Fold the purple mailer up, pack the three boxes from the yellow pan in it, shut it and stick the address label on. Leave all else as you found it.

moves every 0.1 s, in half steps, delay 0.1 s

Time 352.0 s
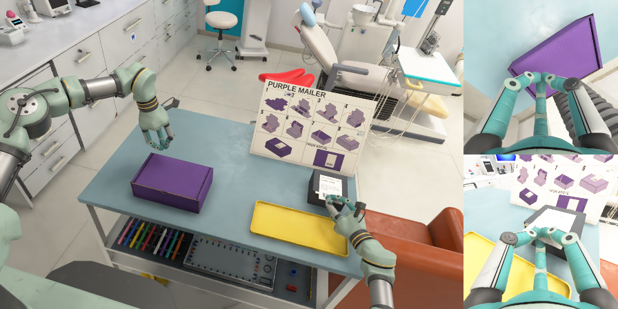C544 R596683392475514596586550515000t500493646i505503646m493503647e579661273 L455663424519598498595481475000t500508647i506497647m493497647e393603375

hold
Lm505503497
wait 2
R497486496
R497474494
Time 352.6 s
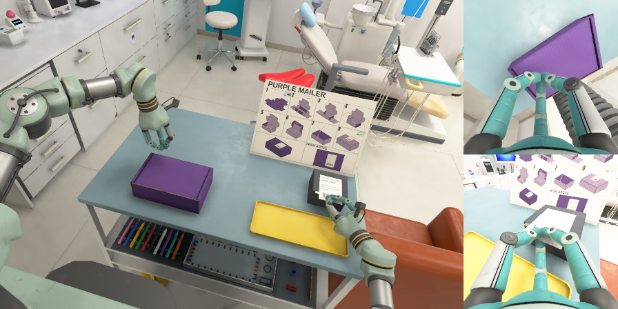C544 R596683392475514596586550515000t500493646i505502646m493503647e579661273 L455663424519598498595481475000t500508647i506497647m493497647e393603375

R496454491
R494438483
R490420476
R487410470
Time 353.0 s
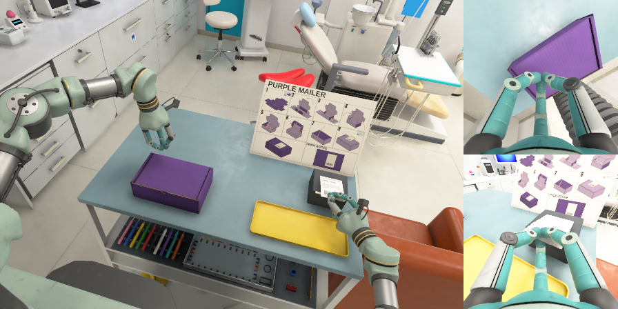C544 R596675390476514596586550514000t500493646i505503646m493504647e581655269 L456663424519598498595481475000t500508647i506497647m493497647e393603375

R487400465
R486400463
R491430472
R493464484
